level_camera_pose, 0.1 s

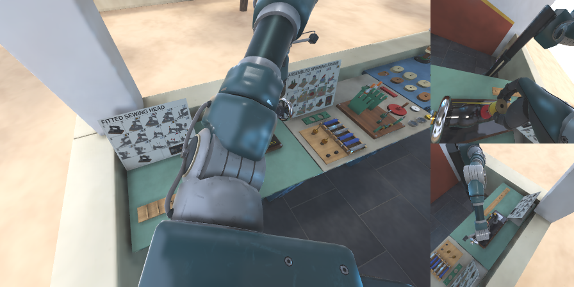R 245 416 525, 0 100 1, -15 1 -99, 27, tips 15 25 125, 23 67 126, 6 66 125, -10 41 60, -21 40 55. Base. Head -83 57. Camera 789, 0 84 54, 100 0 0
R561604381500600501485501401027t500500500i500500500m500500500r500500500l500500500 B500500500 E500500

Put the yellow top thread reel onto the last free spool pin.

R561606381500600501485501401011t500504500i500498499m500500499r500500501l500499501
